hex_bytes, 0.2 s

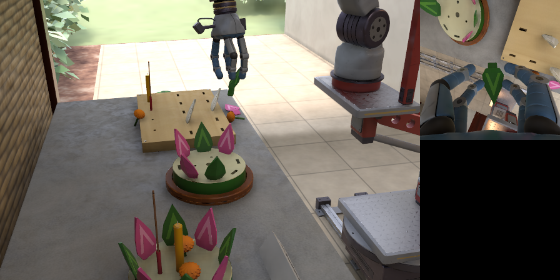R 50 350 1150, 10 97 -21, -43 23 87, 50, tips 18 -33 147, 18 33 147, -18 32 150, -18 -19 151. Base. Camera 1379, -1 43 90, 100 2 0

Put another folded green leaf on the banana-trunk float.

9305B38B17726E89199B3800800800800800800800800800800800800800800800
